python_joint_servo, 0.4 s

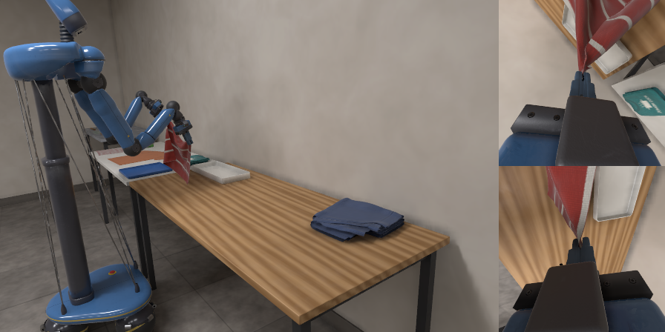R joints -8 17 113 -4 -110 -91, 564 -157 282, 36 -1 -93, 93 14 35, 5. L joints 10 20 124 33 -106 -147, 577 180 392, 56 -44 -70, -17 76 -62, 2. Torso joints 781. Base. Camera -268 -2030 628, 53 81 -24, 83 -56 -5
right.servo_j([-0.148, 0.305, 1.981, -0.065, -1.923, -1.594])
right.gripper.move(0.005)
left.servo_j([0.169, 0.342, 2.158, 0.583, -1.847, -2.567])
left.gripper.move(0.002)
torso.move(0.781)
base.move(0.000, 0.000, 0.000)

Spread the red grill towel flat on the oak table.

right.servo_j([-0.205, 0.350, 1.985, -0.277, -1.914, -1.611])
right.gripper.move(0.000)
left.servo_j([0.130, 0.336, 2.123, 0.445, -1.822, -2.646])
left.gripper.move(0.000)
